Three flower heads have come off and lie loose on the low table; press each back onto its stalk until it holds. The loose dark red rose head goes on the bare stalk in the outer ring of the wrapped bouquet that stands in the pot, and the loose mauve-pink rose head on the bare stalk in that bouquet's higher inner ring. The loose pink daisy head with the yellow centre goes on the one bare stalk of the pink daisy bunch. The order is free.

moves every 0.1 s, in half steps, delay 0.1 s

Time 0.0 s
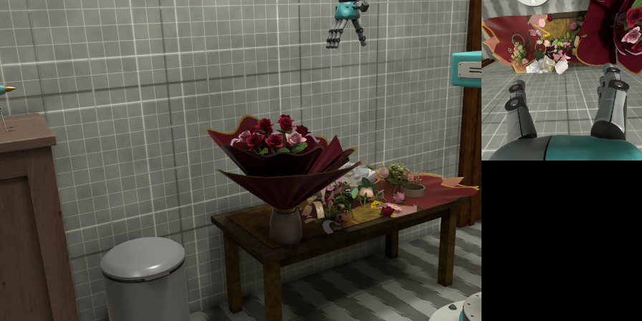C515 R583505629500600500411500455106t500436622i519562623m500562623r481562623

hold
R508514509498496499500t500503500i500496500m500496500r500496500
R519534522496490499500t500507500i500493500m500493500r500493500
R528554531494486500500t500510500i500490500m500490500r500490500
R534566535491482502500t500511500i500490500m500490500r500490500
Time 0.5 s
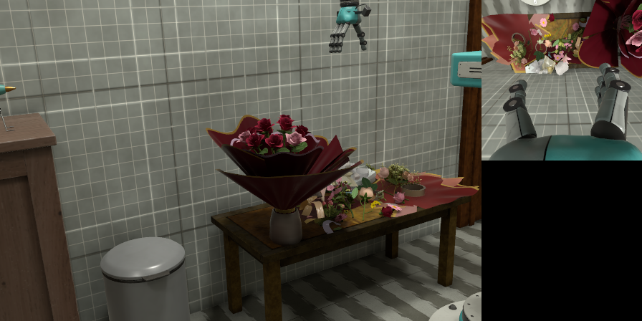C515 R586510633501600498413500450102t500440622i519557624m500557624r481557624

R541574537491480502500t500510499i500489499m500489499r500489499
R545580538491480502500t500508499i500489499m500489499r500489499
R550586537491480504500t500506500i500489500m500489500r500489500
R552592536490478505500t500506500i500496500m500496500r500496500
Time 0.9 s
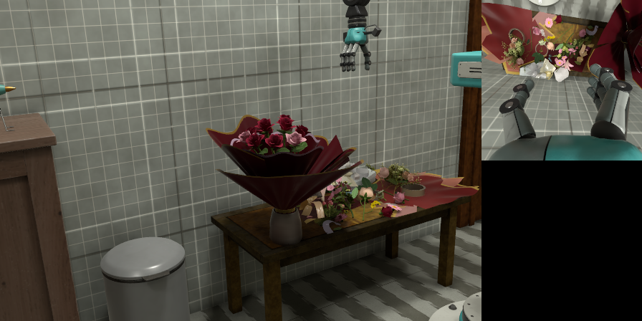C515 R595528641500600491422494438078t500451622i519544623m500544623r481544623

R556594531490478507500t500506500i500495500m500495500r500495500
R557596527489480509500t500508500
R555600524489482509500t500504500i500494500m500494500r500494500
R555600520491482510500t500499499i500499500m500499500r500499500
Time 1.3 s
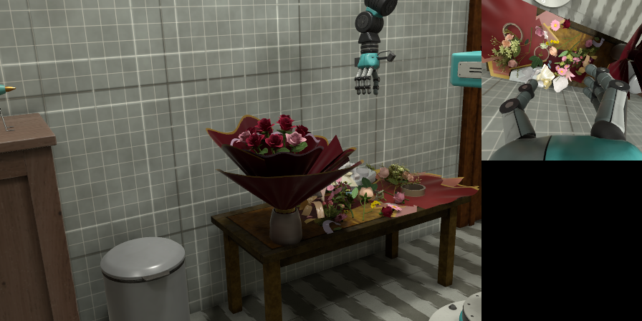C515 R607549648497598482433484427067t500457622i519539623m500539623r481539623

R554600514493484510500t500500499
R551600511492486512500t500501500i500500501m500500501r500500501
R546598505494486513500t500512500i500495500m500495500r500495500
R545598503495488511500t500503500i500501500m500501500r500501500
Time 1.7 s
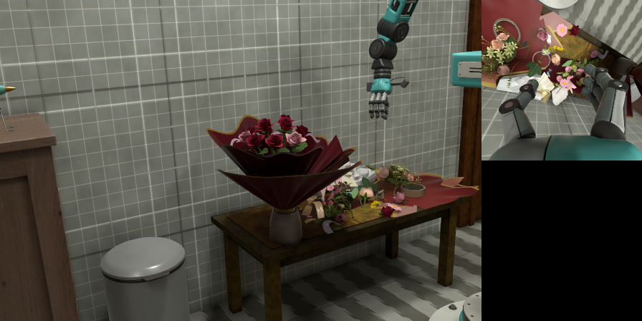C515 R618571651491596474445474421065t500458622i519538623m500538623r481538623

R538594499495490509500i500501500m500501500r500501500
R537592496497492510500i500503500m500503500r500503500
R531588492500492508500
R526582491498494508500
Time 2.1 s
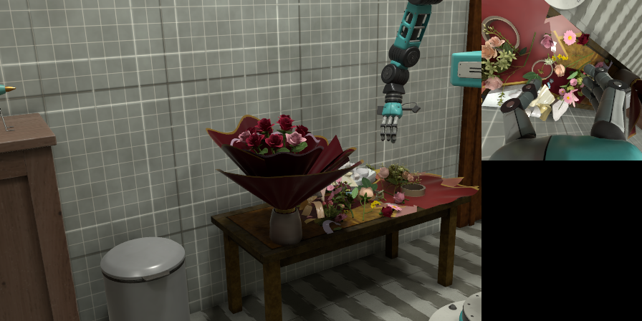C515 R627592650486594470453467418062t500461622i519538623m500538623r481538623

R522580490498496506500
R520574487501496504500
R517570486501496504500
R512564487499498504500
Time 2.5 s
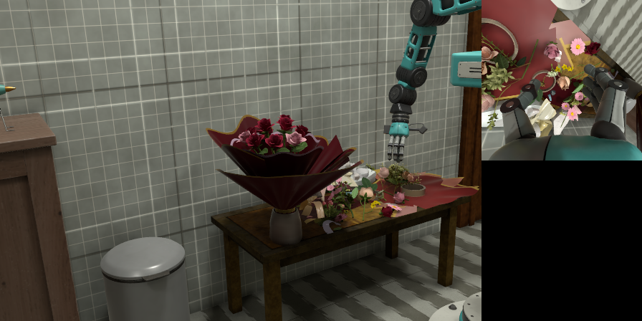C515 R632610647484594469458465417062t500460622i519538623m500538623r481538623

R510556488
R507552490
R505544491501500502500
R505536491
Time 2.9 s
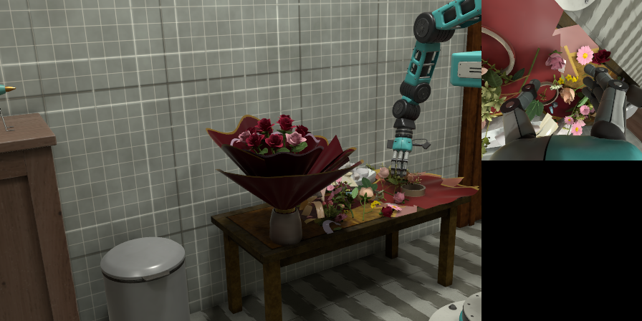C515 R633622645483593468459463417063t500460622i519538623m500538623r481538623

R504524493
R501510496
hold
hold
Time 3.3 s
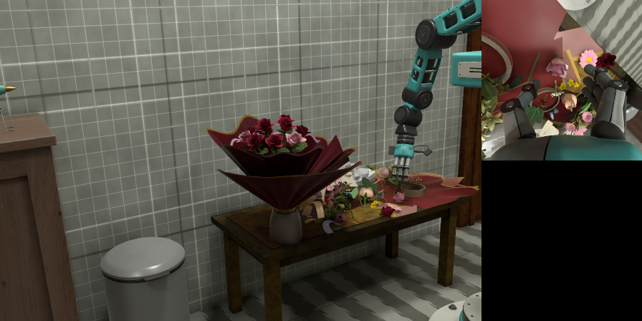C515 R634626644482593468459463417063t500460622i519538623m500538623r481538623

R500502500
R497518497
R496534493
R495542490
R495544490
